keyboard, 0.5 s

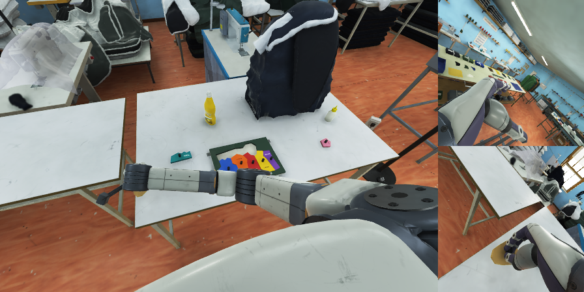R -304 635 303, -1 100 0, -65 0 76, 1, tips 15 39 124, 24 53 125, 7 56 125, -10 42 57, -22 42 51. L -659 76 -186, -98 15 -9, -7 12 99, 96, tips 15 12 123, 21 -106 124, 4 -106 125, -13 -107 122, -28 -104 102. Head -24 52. Camera 711, 0 79 61, 100 0 0

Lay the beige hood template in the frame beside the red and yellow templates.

R> d7 r1 w3 x1 index -1 -2 -1 middle -1 -1 0 ring -1 1 -1
